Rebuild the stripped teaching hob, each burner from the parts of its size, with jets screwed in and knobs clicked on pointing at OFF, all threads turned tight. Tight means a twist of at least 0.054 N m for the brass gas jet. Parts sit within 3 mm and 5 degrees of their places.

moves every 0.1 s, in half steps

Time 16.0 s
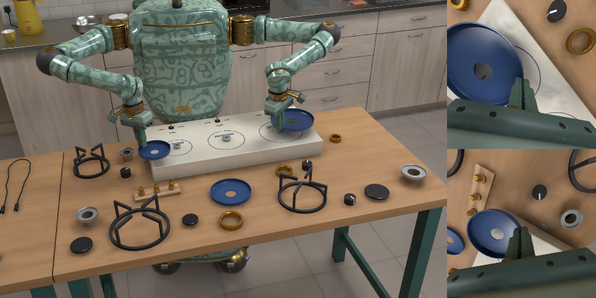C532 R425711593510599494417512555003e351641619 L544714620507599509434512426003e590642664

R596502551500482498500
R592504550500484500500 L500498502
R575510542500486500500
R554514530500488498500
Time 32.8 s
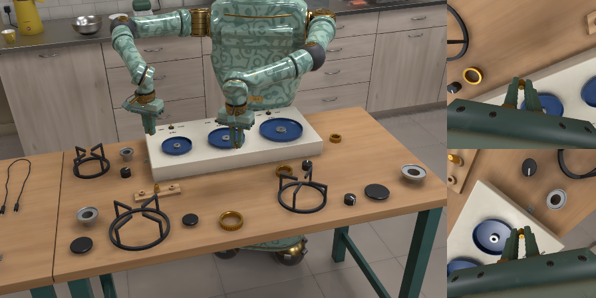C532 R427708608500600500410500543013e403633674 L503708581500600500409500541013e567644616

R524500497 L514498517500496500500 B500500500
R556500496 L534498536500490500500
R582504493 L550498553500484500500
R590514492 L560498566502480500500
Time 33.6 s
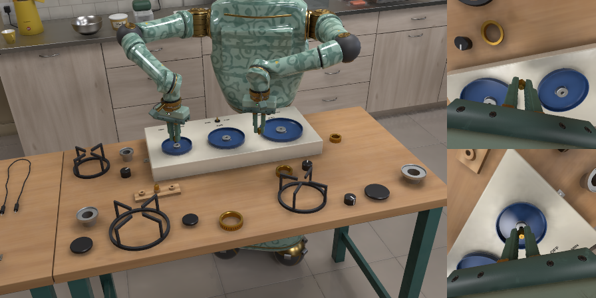C532 R449714606500600500410500543013e410636662 L526708606500600499401500516013e594636613

R500500502 L567500579502476500500
L569504579502476500500
L569512577502478498500
L562518569502478498500
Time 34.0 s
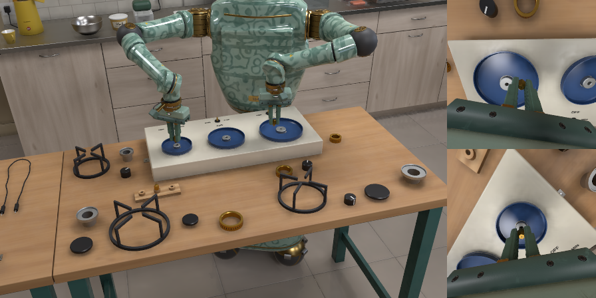C532 R449714606500600500410500543013e410637663 L540709622500600500400500499013e608633616

L546526553502482498500
L530530535502486500500
L514520517
L505508507500498500500
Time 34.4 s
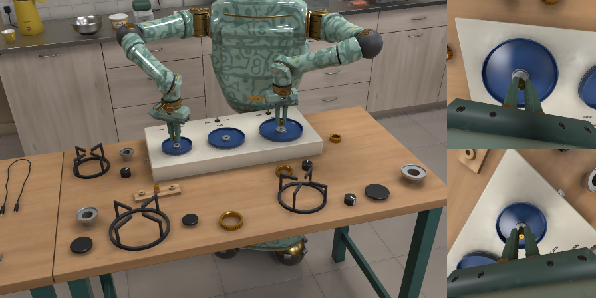C532 R449714606500600500410500543013e410637663 L546714629500600501400500491013e613635617

L500500502
hold
hold
hold
R502508502 L502508504
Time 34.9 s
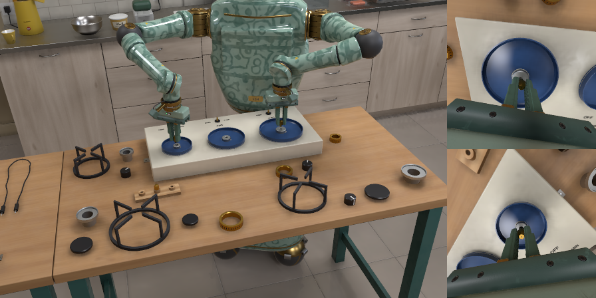C532 R449714606500600500410500543013e410637663 L546715629500600500400500490013e613635617

R504518504 L503518506
R504518504 L502520504
R502514502 L500516502
R500508502 L500508500
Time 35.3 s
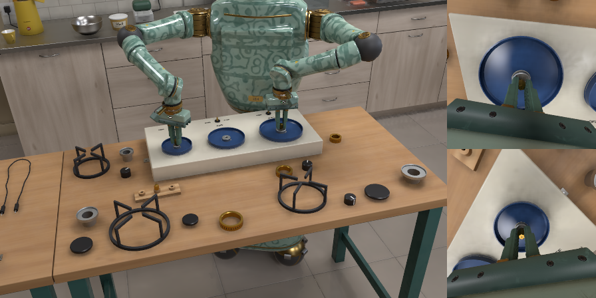C532 R449718606500600500410500543013e410638662 L546718629500600500400500491013e612638616

R500504500500508500500 L500502500498508500500
R500502500500544502500 L500504500498544500500
R500502500500584502500 L500504500500584500500
R502502500500606500500 L500504500500604500500
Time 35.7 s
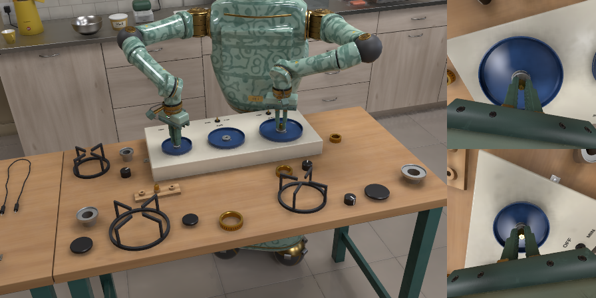C532 R449718607500600500435500576013e410640662 L546718629500600500405500532013e613639616

R502502500500610500500 L502502500500608500500
R502502500500610500500 L502502500500610500500
R502502498498610502500 L502504500500610500500e510526503
R502502498498610502500 L504504500500610500500
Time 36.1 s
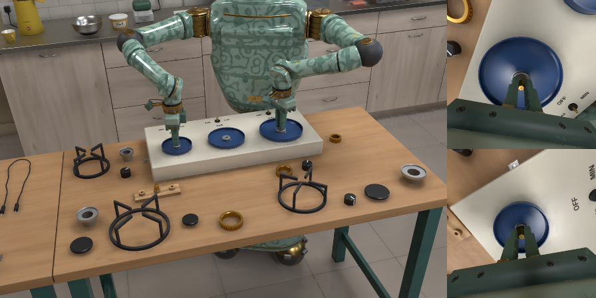C532 R449718607500600500511500599013e409643663 L546718630500600500457500590013e614643617

R502502498500608500500 L504504498500608500500
R502502496500610500500 L504502498500610500500
R502502496498612502500 L504502498498610500500
R502502496498612502500 L504502496498610500500
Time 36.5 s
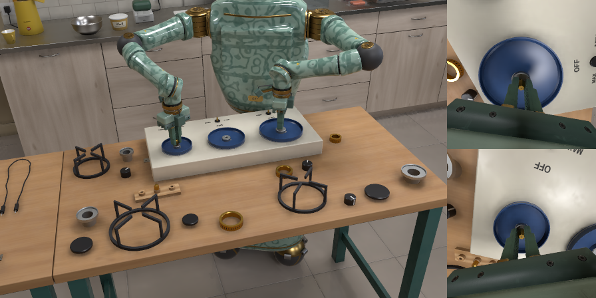C532 R449718607500600501580500560013e409646664 L546718630500600500536500593013e615647617

R501500494498610500500 L504502496500608500500
R501500494498608500500 L504502496498608500500
R501500494498608502500 L503502494498608500500
R501500494498610502500 L503502494498610500500
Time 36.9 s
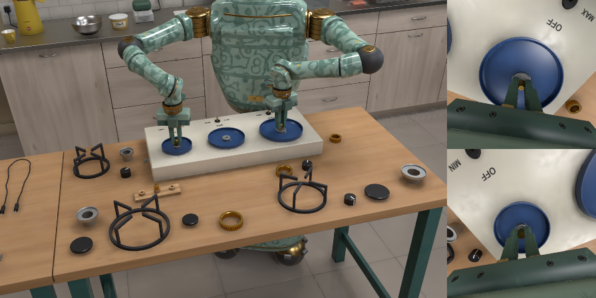C532 R450718607500600501599500485013e409650665 L546718630500600500592500540013e616650618

R501500494498610502500 L503502494498608500500
R499500494498612502500 L503502492498610500500e507528507
R499500494498612502500 L501502492498610500500e505526506
R499500494498610502500 L501502492498608500500
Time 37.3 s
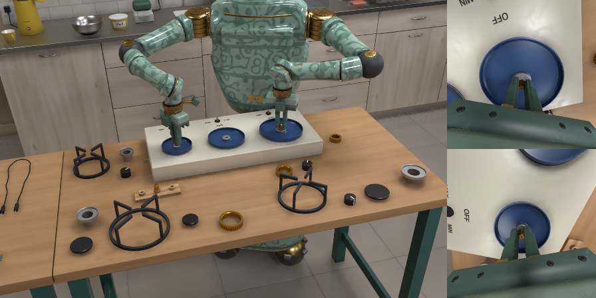C532 R450718607500600501556500417013e409654665 L546718630500600501592500461013e617654619

R499500494498610502500 L501502492498608500500
R499500494498610502500 L499502492498608502500
R499500494498610502500e502514502 L499502492498612502500
R500500496500610502500 L499502494498610502500
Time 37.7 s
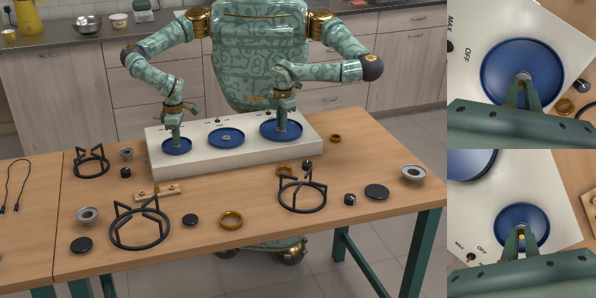C532 R450718607500600500479500402013e409658666 L546718630500600501535500406013e617658620

R500500496500610500500 L499502494498610502500
R500500496498610500500 L497502494498608502500
R500500496498602500500 L498502496498600502500
R500500498500564500500 L498502496498564500500
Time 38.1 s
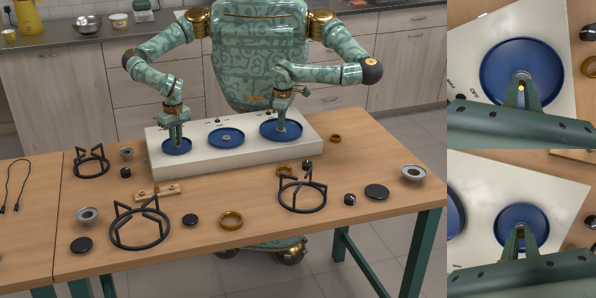C532 R450718607500600500418500443013e410662667 L546718630500600500463500407013e618661621

R500500498500524500500
hold
hold
L500500500500500500500
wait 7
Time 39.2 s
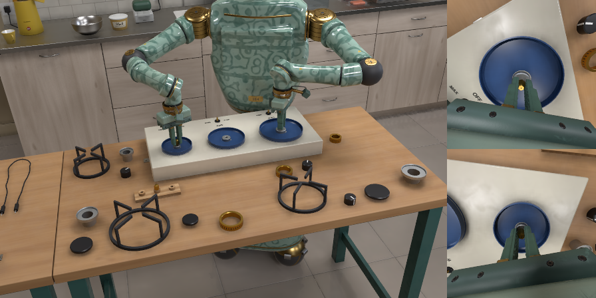C532 R450718607500600500415500447013e410663667 L546718630500600500459500409013e618662621

R500500498500500500511 L500500500500500500511
L500502498
hold
hold
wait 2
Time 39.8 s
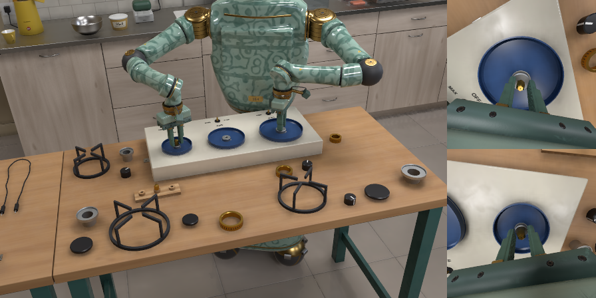C532 R450718606500600500415500447024e410663667 L546719629500600500459500409024e618662621

R500500500500490500500 L500500500500490502500
R500500502500452500500 L500500500500452502500
R500500502500412500500 L500500502500412500500
R500498502500396500500 L500500502500396500500
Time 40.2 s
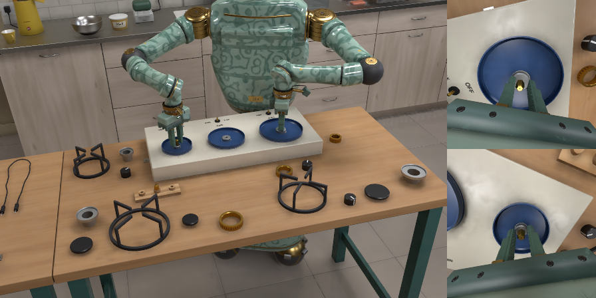C532 R450718606500600500438500421024e410661666 L546719629500600500492500400024e618660621

R500498500500392500500 L500498500500392500500
R500498500500392500500 L500498500500392500500
R500498502500394500500 L500500502500392500500
R500500502500394498500 L500500502500394500500
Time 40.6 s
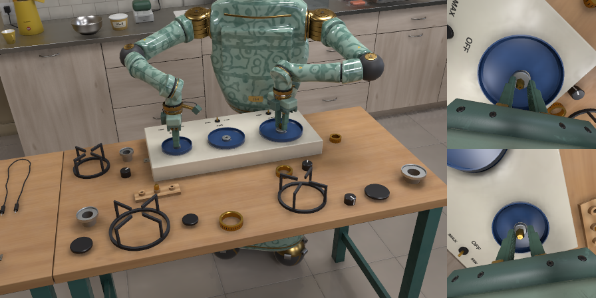C532 R450718606499600500513500401024e409657665 L546719629500600500566500425024e618656619

R500500500500392498500 L500498500500392500500
R500498500500392500500 L500498500500392500500
R500498502500392500500 L500498500500392500500
R500498502500392500500 L500500502500392500500e498488496
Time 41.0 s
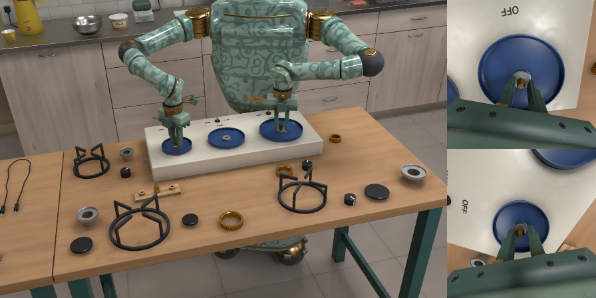C532 R450718606500600500581500441024e409652665 L546719629500600500600500496024e617652618

R500498500500392500500 L500500502502392500500
R500500500502392500500 L500500502502394500500
R500500500502392500500 L500498500500394500500
R500498502500392498500 L500498500500392500500
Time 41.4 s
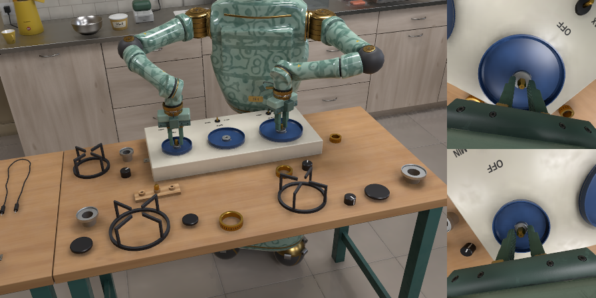C532 R450718606499600501598500518024e409649664 L546719629500600500573500569024e616649618

R500498502500392498500 L500498500500390500500
R500500500500394500500 L500500502500392500500
R500500500500394500500 L500500502500392500500e498490498
R500498502500392500500 L500500502500392500500
